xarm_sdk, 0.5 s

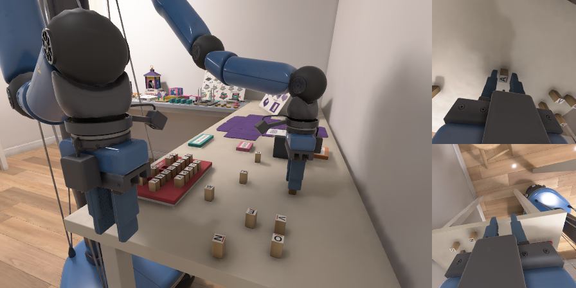R 493 -289 82, 0 0 -100, -98 -22 0, 30. L 645 76 35, 0 0 -100, 37 -93 0, 30. Base. Camera 743 -431 289, -51 80 -32, 84 54 2
right.set_servo_cartesian([492.7, -289.2, 82.1, -180.0, -0.2, -77.6])
right.set_gripper_position(271)
left.set_servo_cartesian([645.1, 75.7, 35.2, 179.9, -0.2, 21.5])
left.set_gripper_position(271)
base.move(0.0, 0.0, 0.0)

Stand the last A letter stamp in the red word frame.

right.set_servo_cartesian([492.7, -289.1, 82.1, -180.0, -0.3, -77.6])
left.set_servo_cartesian([644.3, 75.3, 28.6, 179.9, -0.2, 21.5])
base.move(0.0, 0.2, 0.0)
